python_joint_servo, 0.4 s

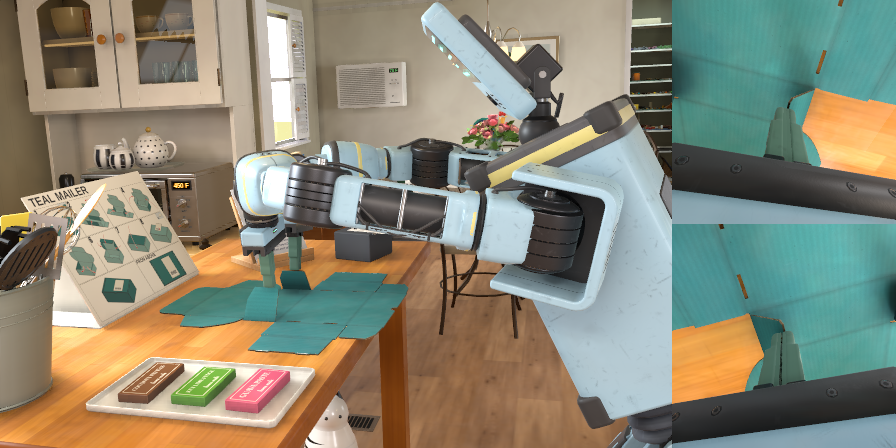R joints 124 5 -98 45 107 -86 30, 647 -55 980, -2 13 -99, -15 98 13, 0. L joints 128 18 -102 65 107 -81 54, 621 98 986, 2 -12 -99, -14 98 -13, 0. Torso joints 410. Base. Camera -121 1285 1365, 44 -88 -19, -90 -43 -5
right.servo_j([2.156, 0.091, -1.709, 0.781, 1.865, -1.505, 0.525])
right.gripper.move(0.000)
left.servo_j([2.228, 0.308, -1.776, 1.140, 1.872, -1.415, 0.941])
left.gripper.move(0.000)
torso.move(0.410)
base.move(0.000, 0.000, 0.000)

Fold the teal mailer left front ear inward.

right.servo_j([2.254, 0.334, -1.724, 1.276, 1.865, -1.490, 0.770])
right.gripper.move(0.005)
left.servo_j([2.330, 0.492, -1.791, 1.579, 1.854, -1.425, 1.188])
torso.move(0.409)
